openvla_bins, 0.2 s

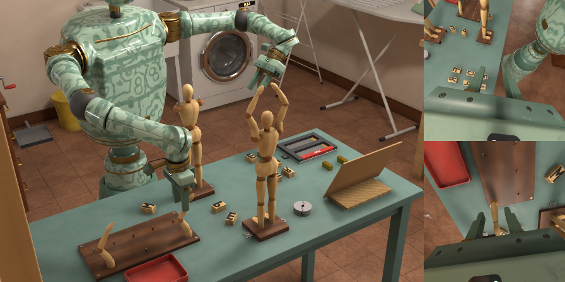R -90 181 1583, 5 88 47, -50 -39 77, 43. L 157 -191 1959, -55 84 0, -54 -35 76, 41. Base. Camera 1049, -4 -88 -48

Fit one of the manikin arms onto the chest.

128 146 138 128 128 128 100 128 128 128 128 128 128 95 128 128 128
